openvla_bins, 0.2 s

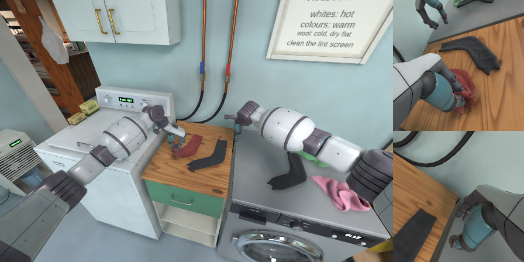R 243 24 922, -1 80 60, 23 -58 78, 47, tips 21 24 153, 30 91 154, 5 92 154. L -114 95 881, -10 81 58, -94 11 -32, 0, tips 21 -43 154, 32 -61 155, 6 -61 154. Base. Head 9 37. Camera 1520, 0 -80 -61

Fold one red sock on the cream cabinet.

128 128 128 128 128 128 100 128 128 128 128 128 128 128 128 128 129 127 128 127 126 130 0 128 128 128 128 128 128 128 128 128 128 128 128 128 128
